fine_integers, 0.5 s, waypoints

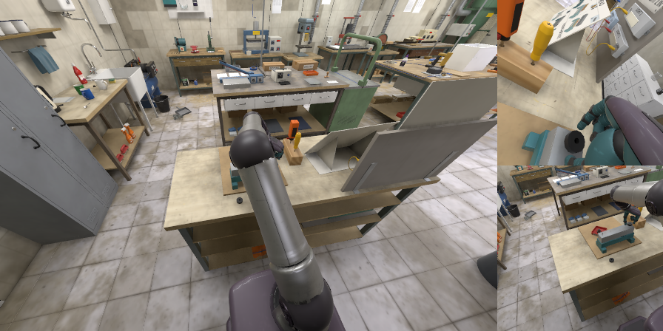R 622 -104 157, 0 2 -100, -23 -97 -2, 25, tips 15 19 124, 15 75 126, 6 44 69, -10 41 60, -22 40 54. Base. Camera 24 139 708, 71 -14 -69, -19 -98 0
62215,-10435,15667,-31044,3657,-23,2506,1485,1927,12441,1535,7513,12563,638,4353,6913,-997,4146,6023,-2186,4016,5432,0,0,0

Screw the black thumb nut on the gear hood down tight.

62135,-10296,16228,-27709,-14665,-97,2528,1523,1833,12444,1535,7413,12562,638,4353,7413,-994,4096,6433,-2186,4016,5732,-3,-1,-2
